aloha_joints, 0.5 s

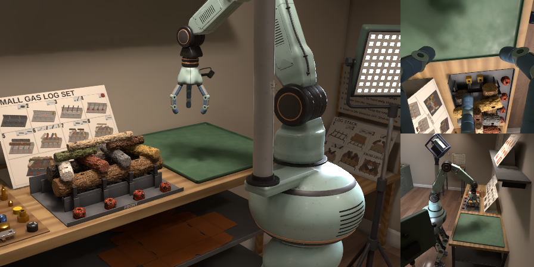R joints -8 13 112 -1 50 -135, 425 62 217, 0 0 -100, -80 59 0, 93, tips 0 -55 147, 47 27 146, -47 27 147. Torso joints 317. Base. Camera -848 1095 636, 73 -62 -30, -64 -77 3
[-0.147, 0.228, 1.961, -0.013, 0.880, -2.350, 0.65, 0.000, -0.055, 0.147, 0.047, 0.027, 0.146, -0.047, 0.027, 0.147, 0.317, 0.000, 0.000, 0.000]

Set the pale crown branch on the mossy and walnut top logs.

done
